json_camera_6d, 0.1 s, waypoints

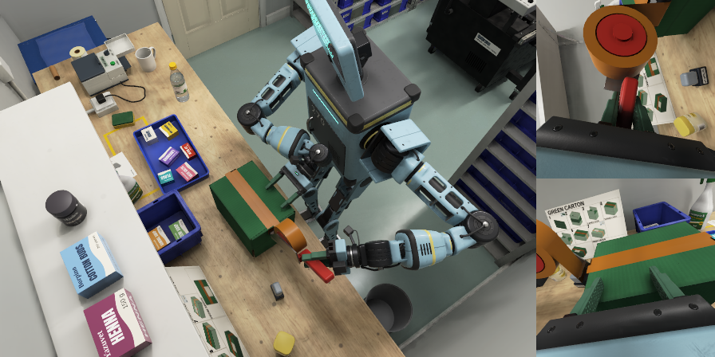R 29 61 1327, -73 67 11, -59 -70 41, 80. L 117 247 1138, -96 15 23, 27 74 62, 22. Base. Camera 1398, -2 -49 -87
{"right": {"position": [0.029, 0.061, 1.327], "rotation": [-0.351, -0.232, -0.907, -0.585, -0.702, 0.406], "gripper": 0.080}, "left": {"position": [0.117, 0.247, 1.138], "rotation": [0.077, -0.658, 0.749, 0.267, 0.738, 0.620], "gripper": 0.022}, "base": [0.000, 0.000, 0.000]}

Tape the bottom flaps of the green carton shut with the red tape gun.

{"right": {"position": [0.026, 0.068, 1.341], "rotation": [-0.383, -0.197, -0.903, -0.588, -0.702, 0.403], "gripper": 0.080}, "left": {"position": [0.116, 0.257, 1.156], "rotation": [0.080, -0.664, 0.744, 0.261, 0.734, 0.627], "gripper": 0.000}, "base": [0.000, 0.000, 0.000]}
